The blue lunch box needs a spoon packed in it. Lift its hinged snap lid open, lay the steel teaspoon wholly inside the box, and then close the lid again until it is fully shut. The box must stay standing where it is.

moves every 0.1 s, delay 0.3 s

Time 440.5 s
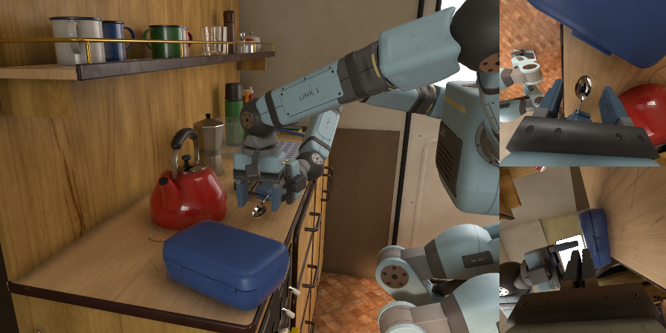C517 R505584458433515427514599507004e572533573 L503585441500600500405500532060e574500382

L500504500
hold
hold
L500500500500500500480
hold
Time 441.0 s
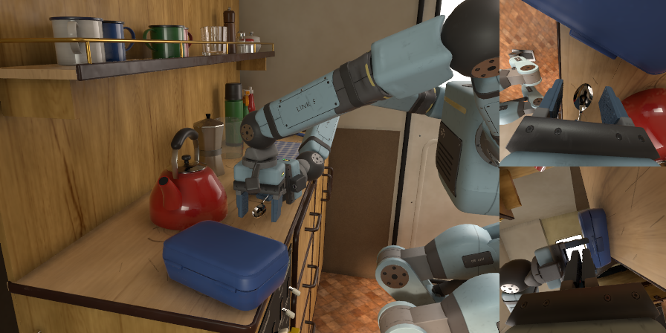C517 R505584458433515427514599508004e572533573 L503590441500600501405500532060e573501382

hold
L500501500
hold
hold
L500501500500500500460
hold
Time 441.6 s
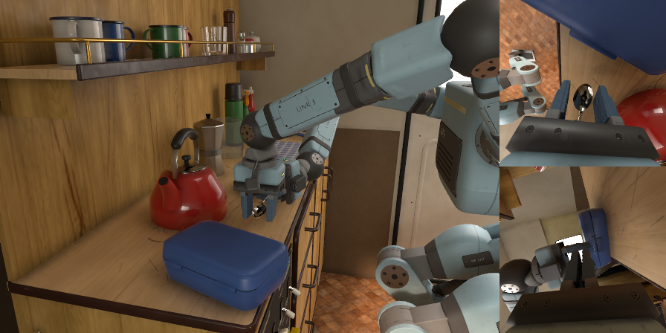C517 R505584457433515427514599508004e572533573 L503590441500600501405500532040e573502382

L500501500
hold
hold
hold
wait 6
R500499500499500500510
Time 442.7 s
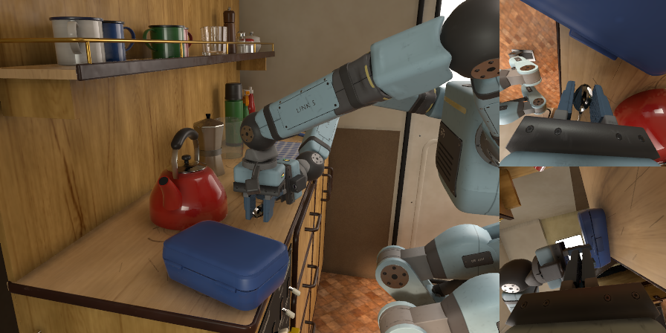C517 R505584457433515427514599508004e572533573 L503590441500600501405500532027e573502382

R500499500499500500509
hold
hold
hold
L500500500
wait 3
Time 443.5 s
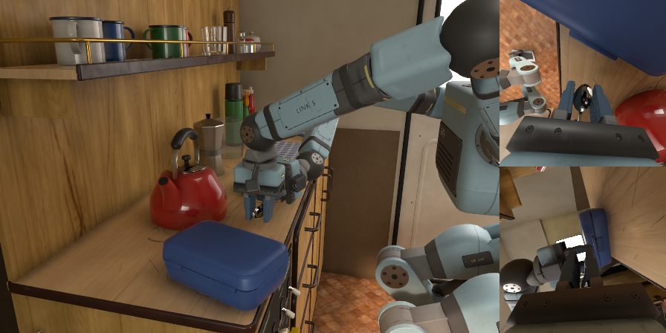C517 R505584457433514427514599507013e572534574 L503590441500600501405500532027e573502382

R500500500500499500500
R501500499500497500500
R502500497499493499500
R502500496499490499500
R501500497498489499500
R503500496498488499500
R503500497498488500500
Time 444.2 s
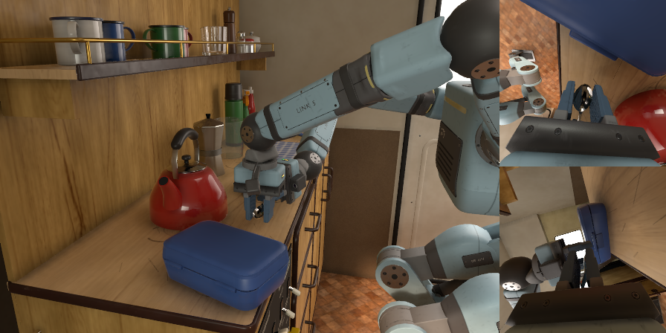C517 R505584456441514421514599508013e571539577 L503590441500600501405500532027e573502382

R503500497498489500500
R502501497499489499500
R502500497499489499500
R501500498498492500500
R501500499499495500500
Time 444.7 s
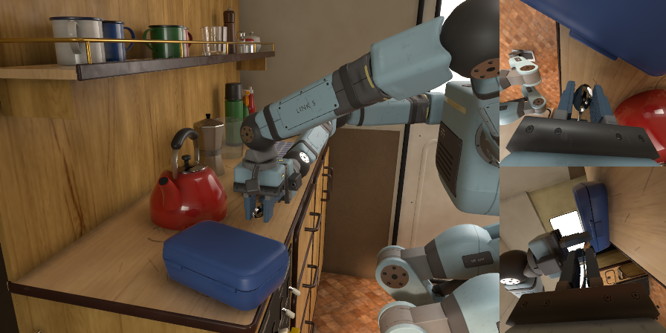C517 R507584454460513409514599508013e570565585 L503590441500600501405500532027e573502382

hold
R501500499499499500500
hold
R500500500500500500500
hold
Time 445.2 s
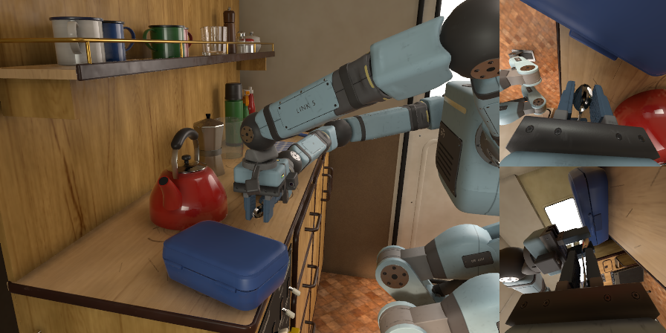C517 R507584454468511406514599507013e572577584 L503590441500600501405500532027e573502382

hold
R499500500
R499500499
R500500497
R500501497
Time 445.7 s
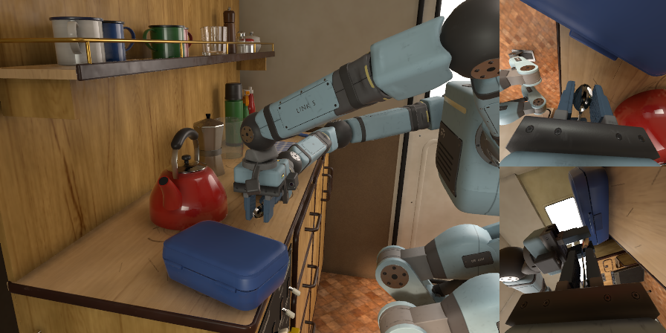C517 R507584454468511406514599507013e572577584 L503590441500600501405500532027e573502382

R499501497
R499500496
R499500495
hold
hold
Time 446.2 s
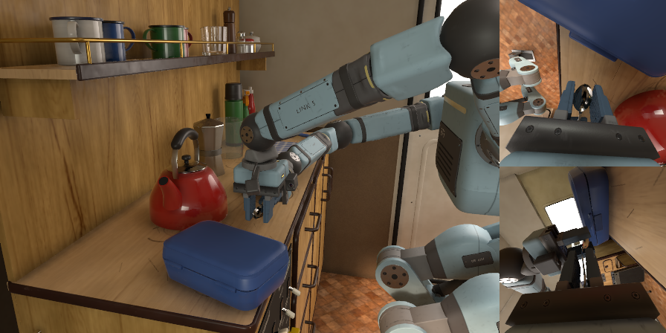C517 R507584453468511406514599507013e572578583 L503590440500600500405500532027e573502382

hold
R501500496500500500487
R501500497
hold
hold
hold
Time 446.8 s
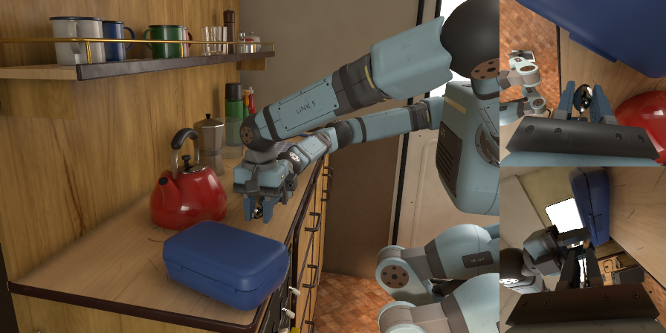C517 R507584452467511406514599507012e572577582 L503590440500600500405500532027e573502382

hold
hold
hold
R501500498
hold
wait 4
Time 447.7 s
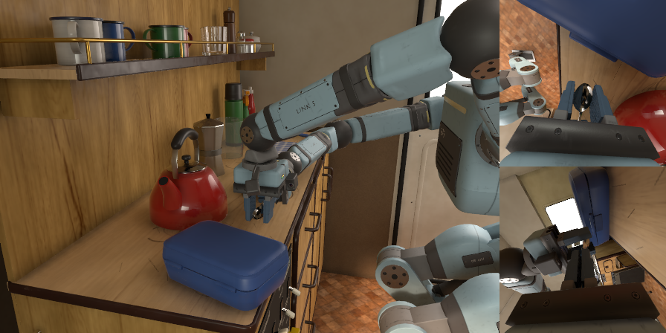C517 R507584453467511406514599507003e572577583 L503590440500600500405500532027e573502382

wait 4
L500499502500500500533
hold
hold
hold
R500500500
hold
hold
hold
L500499499
L500497499
L499491497
L497484495
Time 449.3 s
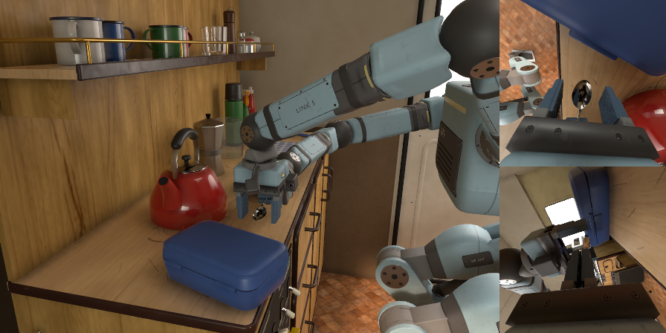C517 R507584452468511406514599507003e572577582 L503590441500600500405500532060e573502382

L497481494
L497484495
L498490497
hold
hold
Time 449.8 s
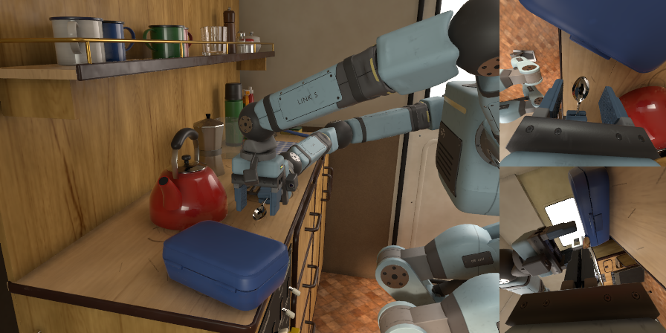C517 R507584452468511406514599507003e572577582 L502583438500600500405500532060e575500380

hold
R500502498 L497499492
R501504496500502501500 L493498482500500500520
R501507492501504502500 L487496469
R501510489502505502500 L482495457e507509486
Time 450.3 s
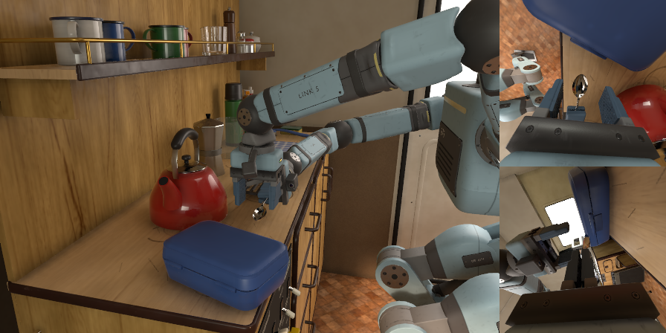C517 R507584452468511406514599507003e572578582 L501581437500600500405500532060e576501379

R501512488502505502500 L479496450501500500500e506512486
R500511489501505502500 L477497448502500499500e504515487
R499510490501504501500 L476500449503500499500e500517489
R498508493 L476503451505500498500e496518492
R498506495 L477505453506501498500
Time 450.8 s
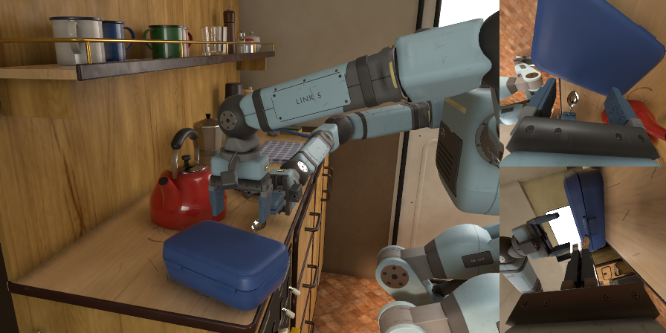C517 R508590446459512409510599508003e571571577 L492579413501600502405500532080e579507372

R499504497 L478507456505501498500
R499502499 L482512464504500499500
L487519474503500500500
L493525485
L497528493500500500500
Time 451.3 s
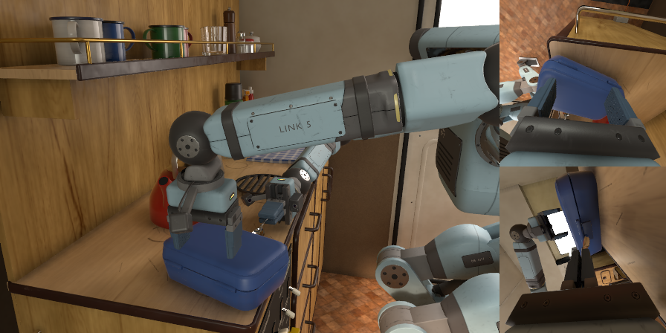C517 R507593444458513410510599509003e572572573 L480583388504599512406500533080e575517370

L500525499
L501519503
L501512503
L501507503
hold
